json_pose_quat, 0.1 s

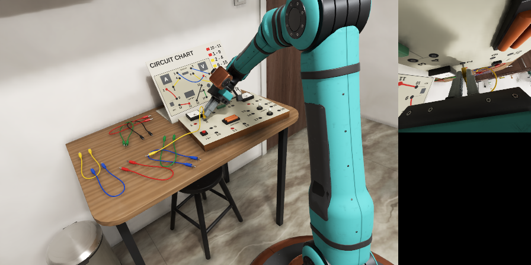R 671 196 828, -21 74 -64, -96 -27 0, 10. Base. Camera -236 316 1298, 85 -7 -52, -17 -97 -15
{"arm": {"position": [0.671, 0.196, 0.828], "rotation": [0.257, -0.722, 0.545, 0.340], "gripper": 0.010}, "base": [0.000, 0.000, 0.000]}

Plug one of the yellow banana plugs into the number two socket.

{"arm": {"position": [0.671, 0.197, 0.815], "rotation": [0.251, -0.727, 0.548, 0.330], "gripper": 0.000}}
